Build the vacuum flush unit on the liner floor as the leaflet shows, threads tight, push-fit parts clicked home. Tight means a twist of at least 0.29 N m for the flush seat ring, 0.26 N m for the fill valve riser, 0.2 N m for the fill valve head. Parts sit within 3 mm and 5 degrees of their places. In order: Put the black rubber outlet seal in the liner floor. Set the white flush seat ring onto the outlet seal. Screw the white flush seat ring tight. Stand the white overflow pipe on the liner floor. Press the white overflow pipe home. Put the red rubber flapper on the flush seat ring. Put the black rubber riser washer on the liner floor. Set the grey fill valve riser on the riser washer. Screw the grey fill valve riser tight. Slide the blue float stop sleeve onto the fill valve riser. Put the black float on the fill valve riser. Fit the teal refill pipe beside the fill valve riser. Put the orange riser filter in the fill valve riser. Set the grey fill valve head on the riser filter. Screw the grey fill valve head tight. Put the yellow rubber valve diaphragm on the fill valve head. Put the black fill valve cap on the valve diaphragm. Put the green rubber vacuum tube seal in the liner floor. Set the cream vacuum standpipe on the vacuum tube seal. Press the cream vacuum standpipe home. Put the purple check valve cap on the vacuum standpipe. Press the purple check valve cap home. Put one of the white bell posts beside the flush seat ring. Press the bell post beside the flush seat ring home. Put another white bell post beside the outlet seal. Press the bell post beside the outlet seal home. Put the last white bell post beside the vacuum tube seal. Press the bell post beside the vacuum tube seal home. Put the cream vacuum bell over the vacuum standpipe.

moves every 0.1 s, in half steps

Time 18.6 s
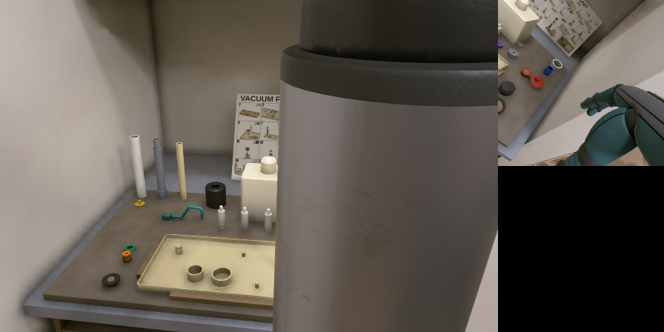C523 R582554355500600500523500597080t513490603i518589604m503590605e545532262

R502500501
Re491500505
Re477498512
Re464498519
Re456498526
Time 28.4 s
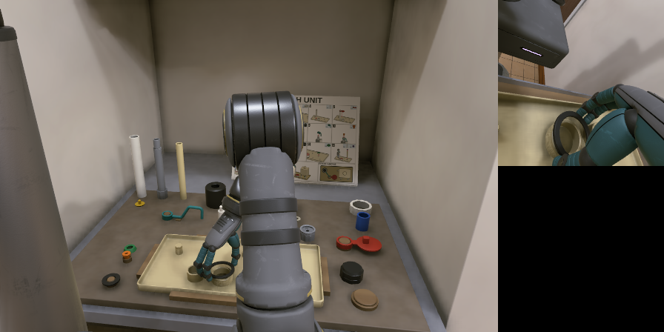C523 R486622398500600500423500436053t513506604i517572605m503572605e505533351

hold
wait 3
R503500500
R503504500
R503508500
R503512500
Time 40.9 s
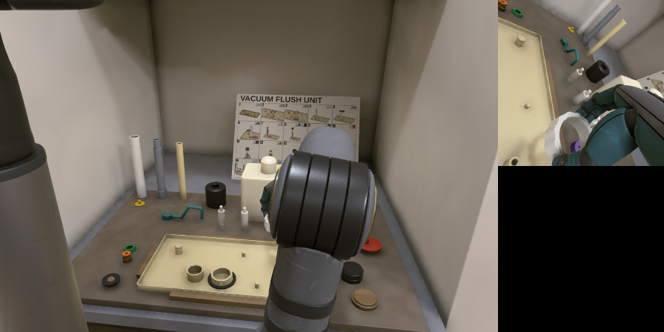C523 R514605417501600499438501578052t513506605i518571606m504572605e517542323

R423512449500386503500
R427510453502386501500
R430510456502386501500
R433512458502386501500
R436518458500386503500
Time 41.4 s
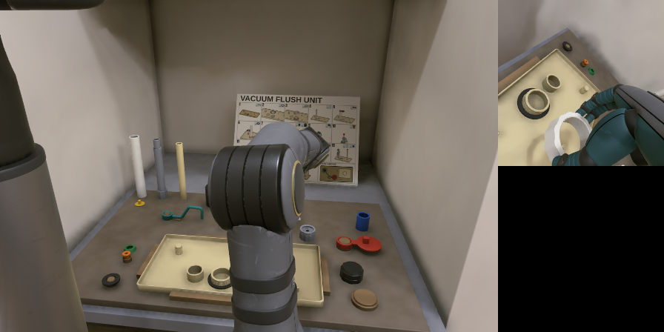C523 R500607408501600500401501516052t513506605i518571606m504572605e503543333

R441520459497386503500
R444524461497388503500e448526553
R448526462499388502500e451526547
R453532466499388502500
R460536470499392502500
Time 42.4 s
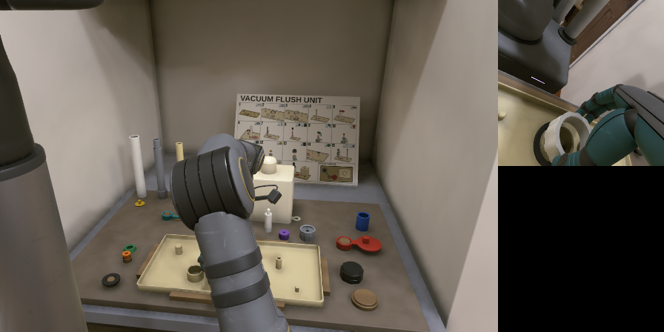C523 R486617398500600500445499417052t513506605i518571606m504572605e490550347

hold
R502500501
R502500501
hold
R502502501498500499500
R503506500
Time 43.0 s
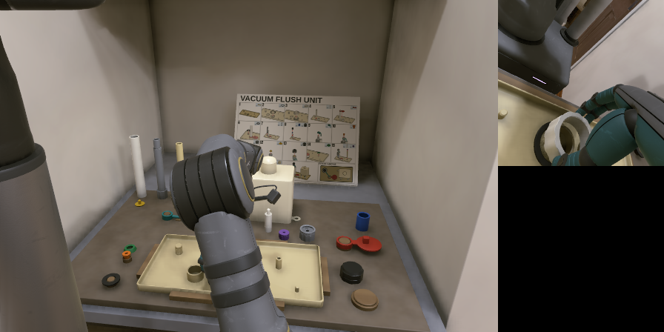C523 R486618398500600500446500416052t513506605i518571606m504572605e490550347

R503510500497500500500e506502508
R503510500e511500506
R502510501
R502510501
R500510500500500500500
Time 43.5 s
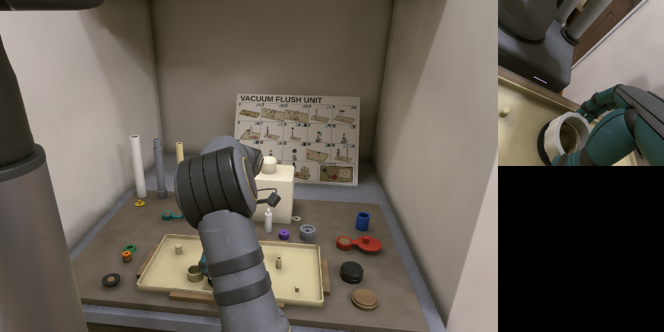C523 R487620398500600499446499416052t513506605i518571606m504572605e491551348

R500510500
R501508498
hold
hold
R502500501
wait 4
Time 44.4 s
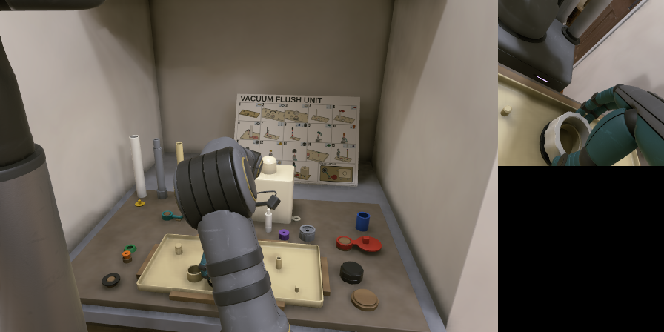C523 R486621398500600499446499416052t513506605i518571606m504572605e490551348

R502500501500546500500
R500500500498590499500
R500500500500630500500
R498500499499648502500
R500500500499656502500
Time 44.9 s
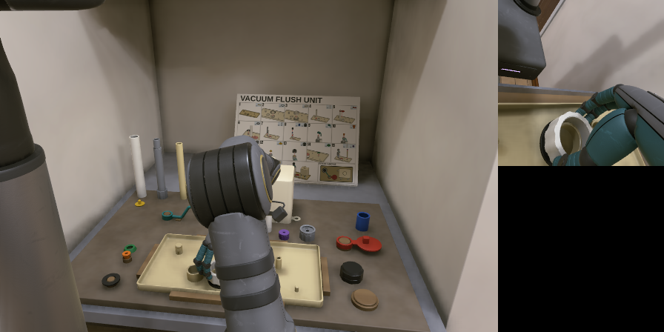C523 R486621398501600499411500454052t512506604i518571606m504572605e497546341

R500500500499660502500t502515499i498493499
R500502500499660502500
R499502502500658503500
R497500503500656503500
R497498503503652503500
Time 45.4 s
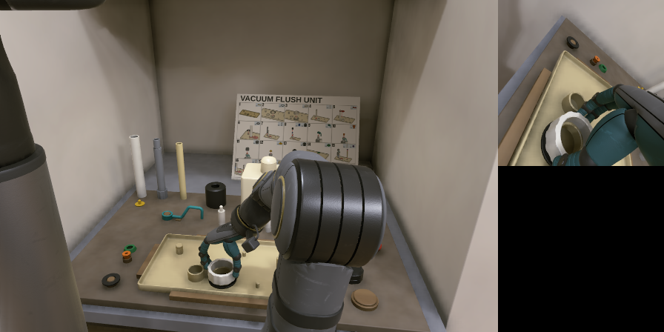C523 R486621398500600498415501552052t513507604i517571605m503572605e519542317

R499498504504646501500
R499498504506638499500
R500498503504632498500
R502500504503630500500
R502500504503632500500
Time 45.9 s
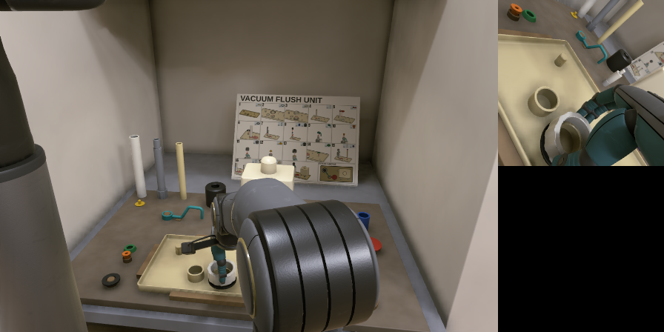C523 R486621398499600500488500599052t513507605i517572605m503572605e508544302

R503500505503640500500
R503500505503648500500
R503500505503656500500
R505500504503658500500t499514499e415510591
R505498504504660498500
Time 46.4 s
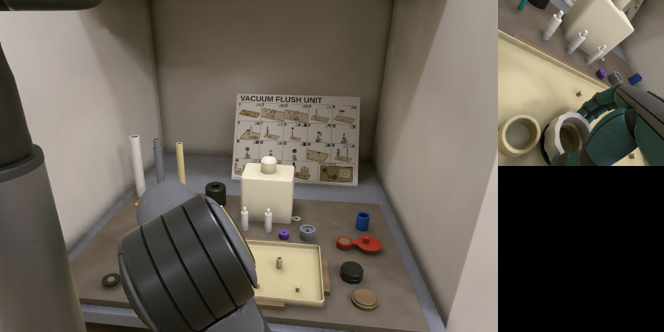C523 R486621399500600500573500569052t514506605i517571605m503571605e488546308

R504498501503660500500
R504500501501658498500
R504504498498650499500
R501506498497612500500
R501506498497568500500
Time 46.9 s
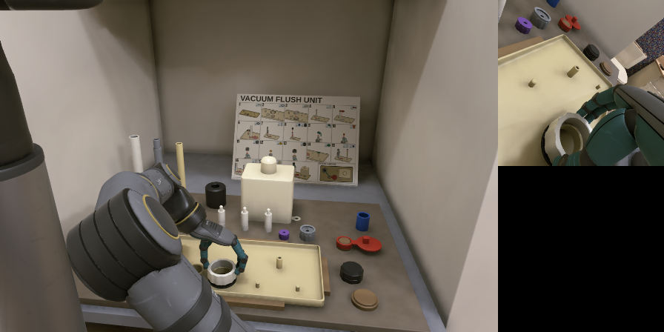C523 R487621399502600501597498478052t512506604i517571605m503572605e469555326

hold
hold
hold
hold
R501498498499498502500t501511499i500495500m500494499
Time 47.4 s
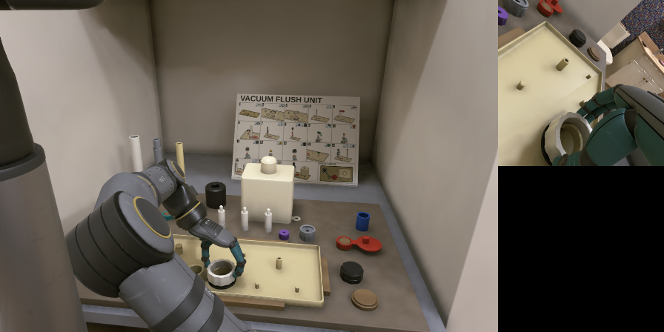C523 R487622399502600500594499465052t512506604i517571605m503572605e467557329

R501498498499490504500t500504500i500498500m500498500
R500498500499452504500t500499500i500501500m500501500
R500498500499408502500t499499500i500501500m500501500e559452437
R498496499500374500500t499498500i500502500m500502500
R498498499500356500500t499498500i500502500m500503500e611438410
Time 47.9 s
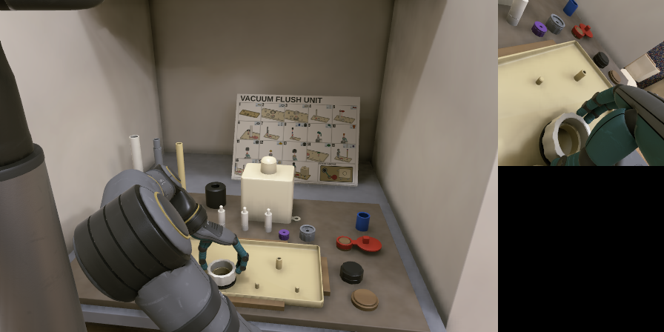C523 R486621399500600501600500508057t513503604i517573605m503574605e473551322

R497502500498348499500t499496500i500505500m500505500e600456404
R497506500498346499500
R497506497498344499500t500498500m500502500
R495502496500344500500t501500500
R497500497502348501500t500501500
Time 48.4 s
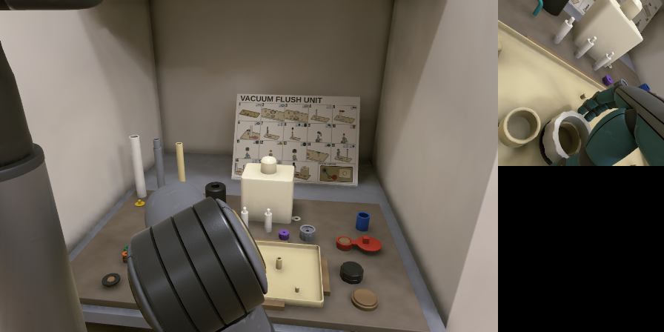C523 R486621398500600499556501583065t513500604i517578605m503578605e491545305

R498498499502356501500
R500498500503362500500
R503500500503366500500
R504502501503366500500
R506504499501362498500
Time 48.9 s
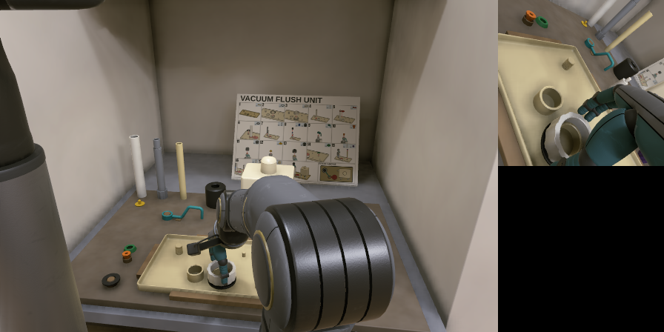C523 R485621397500600499461501592064t513501604i517578605m503578605e513543304

R506502502501356498500
R506502502502350501500
R506500502503346503500
R505498504503342503500
R503494503505340504500i501500500
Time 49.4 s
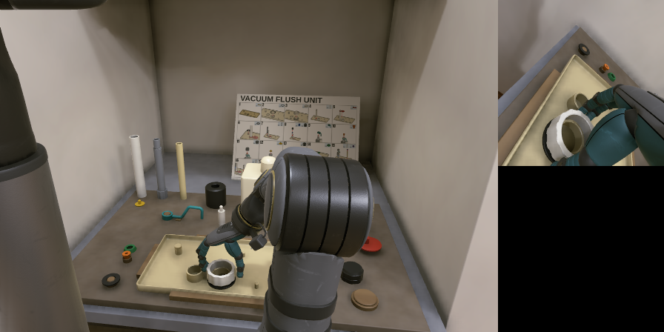C523 R486622397501600498402502520064t513501604i517577605m503578605e516542322

R502494504503340503500i502501500
R503496503502340504500
R503500503497340503500
R503502500496348502500t500503500i500497500m500497500
R503500500496388502500t500509500i499491500m500492500
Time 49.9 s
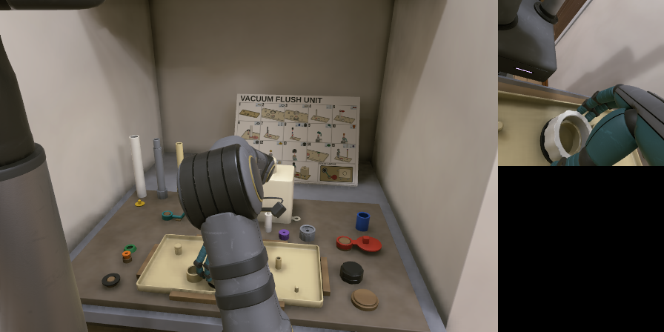C523 R486621398501600501431501427061t513502604i518576605m503576605e492548344

Rt500505500i499497500m500495500
R503498500499474502500t500504500i500498500m500500499
R503500500499502502500t500509500i500496500m500500499
R500500500500546500500t500513500i500492500m500498500
R498500499500592500500
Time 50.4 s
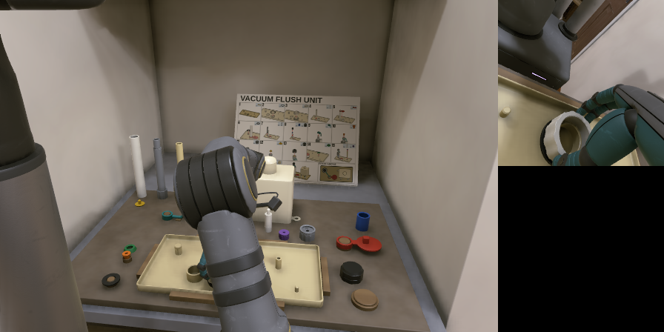C523 R486621398500600500438500422053t513507605i518572605m503574605e491550347

R498500499500628500500t500514499i500490500m500494500
R498500499500648500500
R500500500499656502500
R500500500499658502500
R500502500499658502500
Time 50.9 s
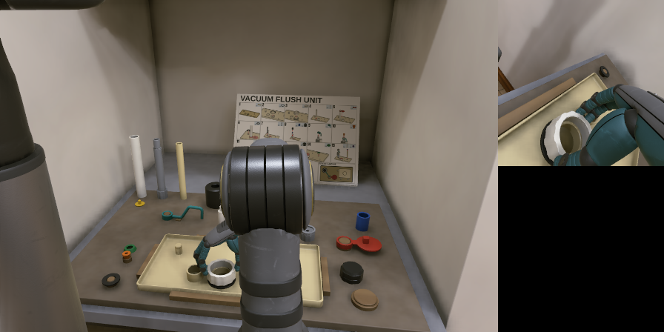C523 R486621397501600500400501494052t512508605i519572606m503573605e505542331

R499500502500658503500
R497500503502656501500
R499498504504654501500t504513499i499490499
R499498504504648501500
R501498506506640499500
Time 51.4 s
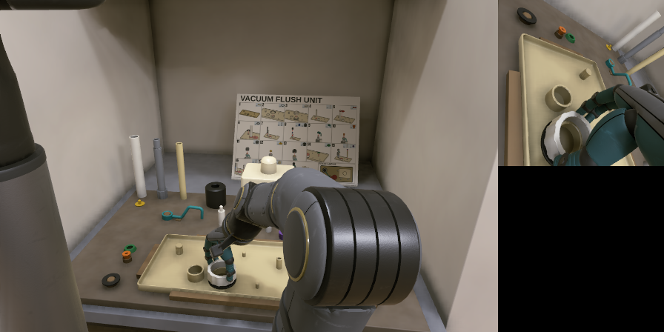C523 R486621397500600499449501586052t513508605i518572605m503573605e520543309

R501498506503636500500
R501500506503636500500
R501500506502638501500
R502502504501646498500
R502502504501648498500
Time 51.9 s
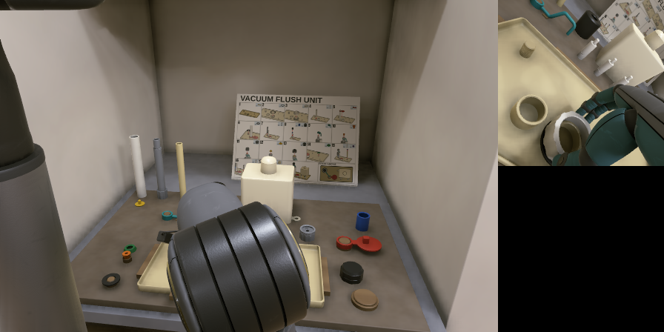C523 R486621398500600499534501594052t514507605i518572605m503573605e498544302

R502500504503640500500
R503502503503628500500e484488598
R503500503503616500500e509486609
R503496503503602500500e486498587
R503496503503592500500t500514499i499491500
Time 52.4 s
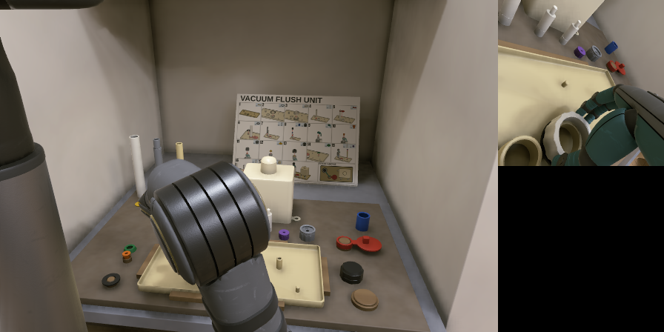C523 R486621398500600499588500547052t514507605i518571605m503572605e492543318

R502498501502586501500
R503500500500594500500
R503502500499612502500
R503502500499612502500
R502502501499584502500
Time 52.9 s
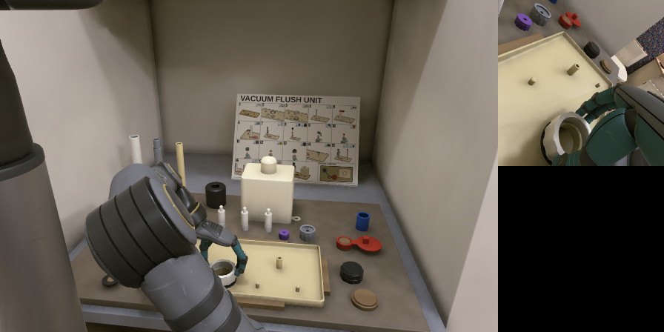C523 R486621398500600500597500477052t513507605i518571606m503572605e474551326

R500502500
hold
hold
hold
hold
R503498500500498500500t500508500i499495500m500497500
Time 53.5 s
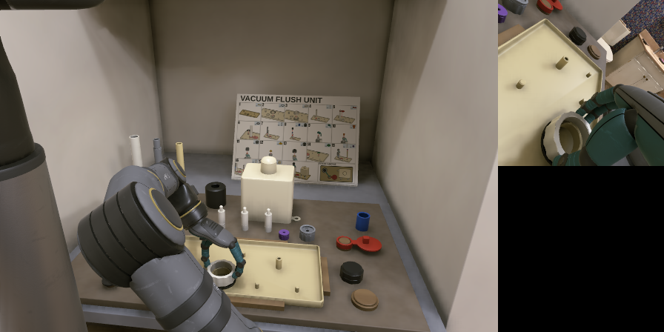C523 R486622398500600500593500464052t513507605i518571606m503572605e470555330

R503498500500488500500t500501500i500499500m500499500
R501498498500450500500t500499500i500501500m500501500e535472467
R501496498500410500500t500499500i500502500m500502500
R500496500500386500500t499498500i500502500m500503500e603438437
R500498500500382500500t499498500i500503500m500503500
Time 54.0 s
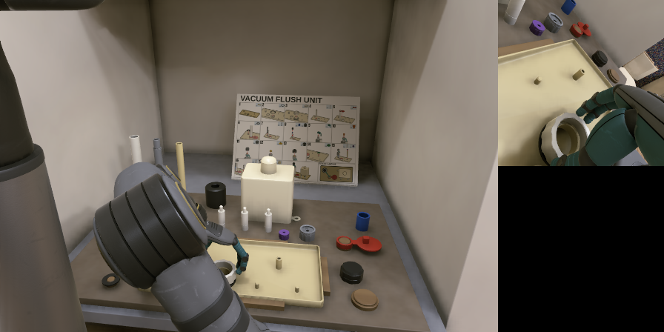C523 R486621398500600500600500505058t513504605i518574606m503575606e477549324

R499504502500386500500t499497500i500503500m500503500e602456442
R497508500498380499500e560480420
R496508499498372499500e533498400
R497502497500360500500i500501500e535506394
R497496497502352501500
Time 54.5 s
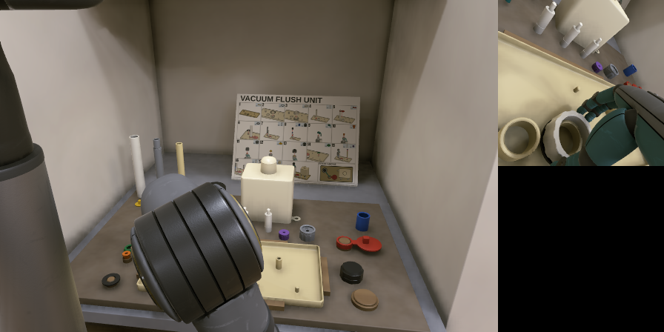C523 R486622398500600499565501576063t513501605i518577606m503577606e490545309

R498494499502352501500
R500496500502356501500
R502498501503362500500
R504500501503368500500
R504500501503370500500
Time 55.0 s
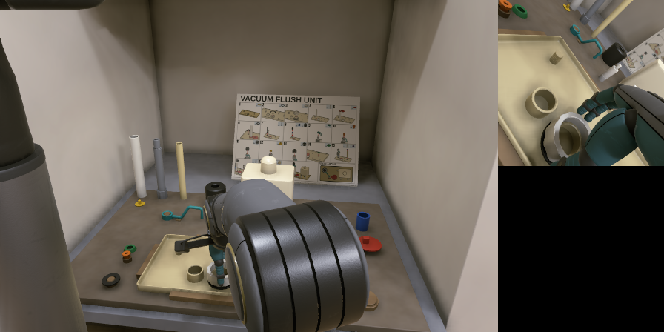C523 R485621397500600499480501598063t513501605i518577606m503577606e508544302

R506502499500366500500
R504502501500360500500
R504504501502352501500
R504504501502346501500
R506500502503342503500
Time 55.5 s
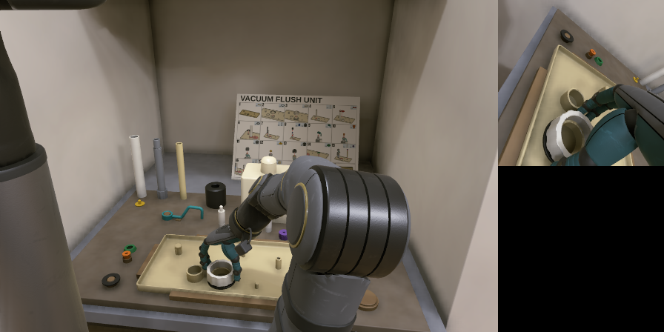C523 R486622397501600498415502552063t513501605i517576606m503577606e521543317

R505496504505340504500
R502494504505340504500i501502500
R502494504502340504500m501501500
R502498501499340504500
R503502500496344502500t500501500m500498500
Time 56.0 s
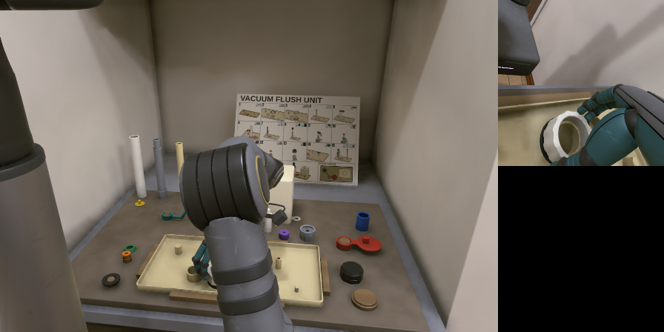C523 R486621398501600501411502454064t513501605i518578606m504578606e494546340

R503502500496380502500t500506500i500494500m500492500
R503500500496426502500t500511500i500490500m500488500
Rt500510500i500490500m500495500
R503500500499494502500t500501500i500502500m500500499
R502500501500536500500t500506500i500501500m500499499
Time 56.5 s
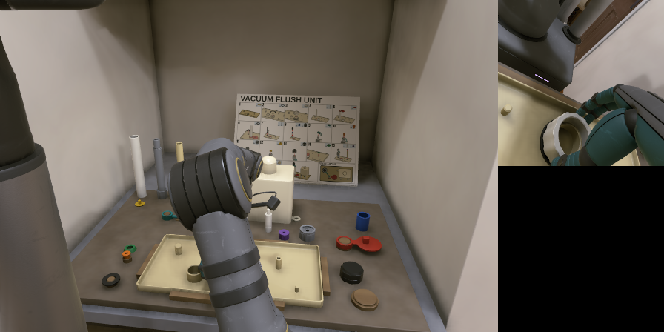C523 R486621397500600500446500416055t513505605i518573606m503572605e489551348

R500500500500582500500t500512500i500496500m500496499
R500500500500622500500t500513500i500494500
R498498499500644500500t501513499i500492499m500493499
R498498499500654500500
R500500500500658500500
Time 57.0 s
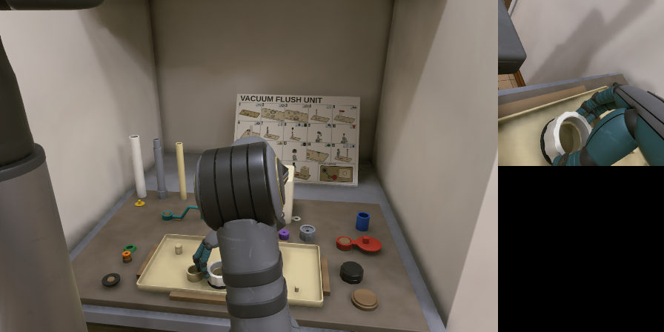C523 R486622398502600501402502479052t512507605i518572605m503572605e498545337

R500502500499660502500i499493500
R500500500500660503500
R499498502502656504500
R497496503504654501500
R499496504504646501500
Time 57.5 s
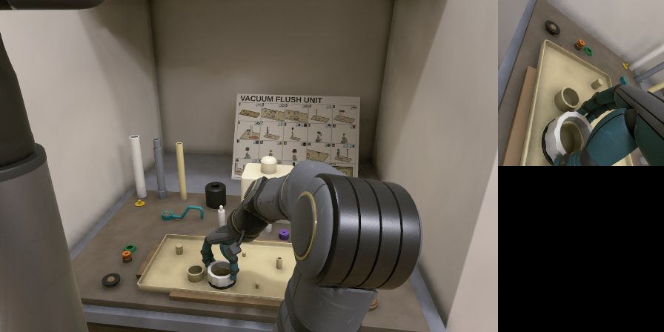C523 R486622397501600498424502565052t511508604i518572605m503573605e522543313

R499498504506640499500
R499498504504634501500
R501498506503632500500
R501500506502636501500
R502500504502642501500
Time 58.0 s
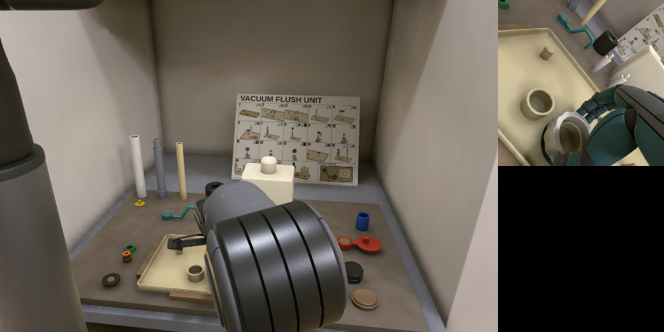C523 R486621398500600499510501599052t512507605i518572605m503573605e505544302

R502500504503648500500
R502500504503642500500
R503500503501632498500
R503500503501618498500
R503498503503600500500e517490602
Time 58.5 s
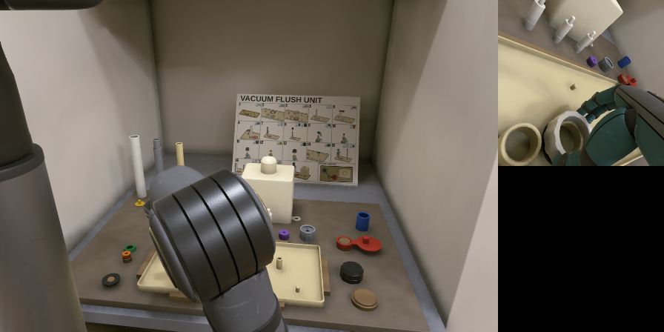C523 R486622398500600498582500557052t513507605i518572605m503572605e493543313

R503496503503582500500
R503496500504570501500
R503498500502562501500
R503500500500560500500
R503500500499576502500
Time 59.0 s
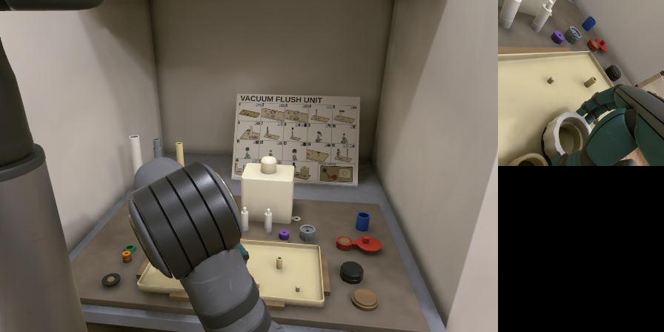C523 R486622398500600500599500515052t513507604i518572606m503572605e486545322

R503500500500604500500
R503500500500602500500
R500500500498574499500
R500500500
R501498498499516502500
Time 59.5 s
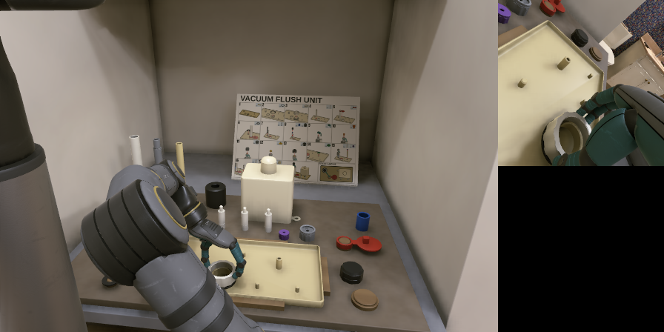C523 R486622398500600500594500466052t513507605i518572606m503572605e471554330

hold
hold
R503498500500500500500m501494500
R503496500500498500500t500506500i500497500m500497500
R503494500500488500500t500499500i500501500m499500500
R500494500500450500500m500501500e534472468
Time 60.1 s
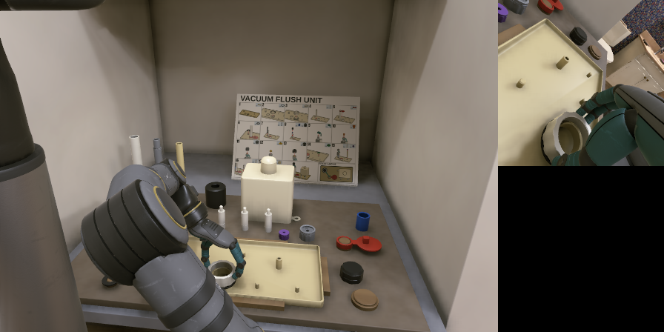C523 R486622398500600500594500466054t513505605i518572606m503572605e471554330

R500496500500412500500t500499500i500502500m500502500
R500498500500396500500t499498500i500502500m500503500
R500500500500398500500t499497500i500503500m500504500e605448454
R499502502500410500500t499497500i500503500
R499504502500416500500e598468472
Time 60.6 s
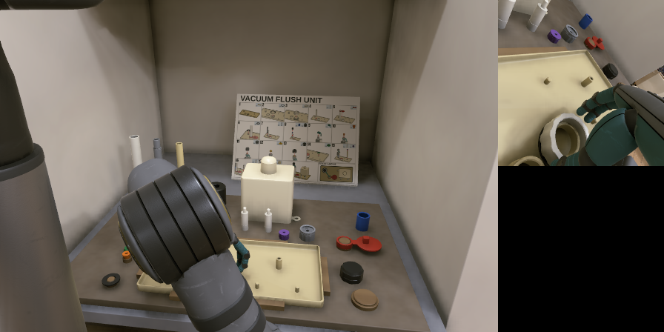C523 R486621398500600500598500521061t513502605i518576606m503576605e486545321

R498508499498408499500e550486443
R498506499498398499500i500501500e516502415
R497502497500384500500
R498498499502370501500
R498496499502360501500
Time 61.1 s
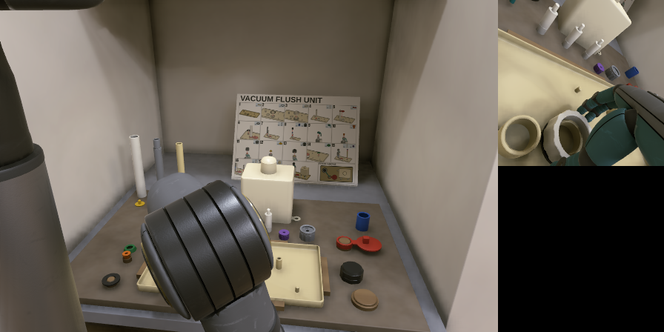C523 R486622398500600499564501577063t513501605i518577606m503577605e493544308

R500496500502356501500
R500496500502360501500
R502500501503366500500
R504502501503370500500
R504504501503370500500
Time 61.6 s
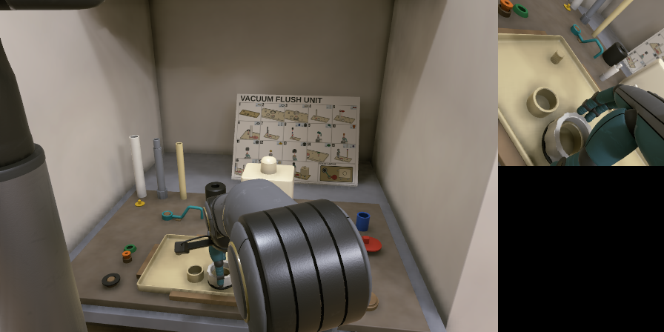C523 R485622397500600499480501598063t513501605i518577606m503577605e511543303

R507504501502364501500
R504504501502380501500t500505500i500496500m501495500
R503502503502418501500t500511500i500490500m501489500
Rt500511500i500489500
R502500501503486500500t500501500i500501500m500501500
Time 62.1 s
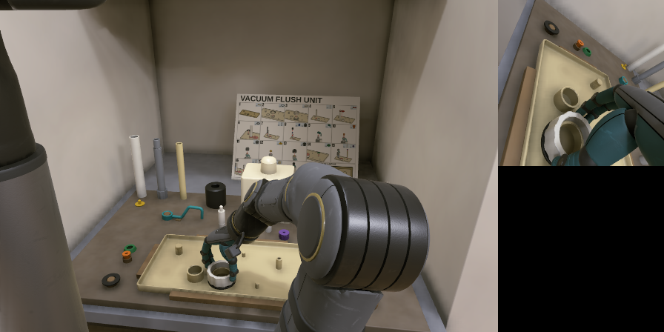C523 R486622397500600499423500564053t513506605i518571606m504572606e523543313

R503500500501518498500t500507500i499500500m500500499
R502500501500560500500t500512500i499496500m500498499
R500498503500598500500i500494500
R501498506500620500500t501513499i500491499m500493499
R501498506503626500500
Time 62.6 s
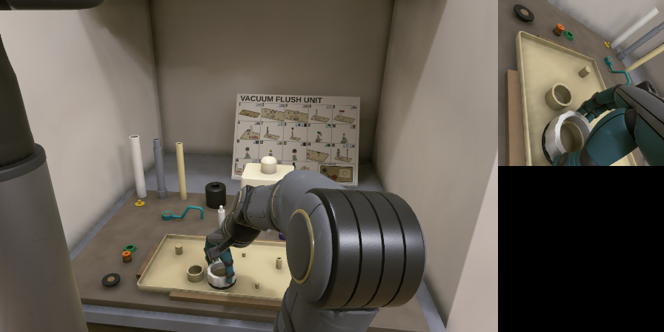C523 R486622397501600499451501587052t513508605i518572606m503573605e519543307

R499500504502630501500
R500500503502634501500i499492500
R502500504502642501500
R502500504503652500500
R505500504501658498500
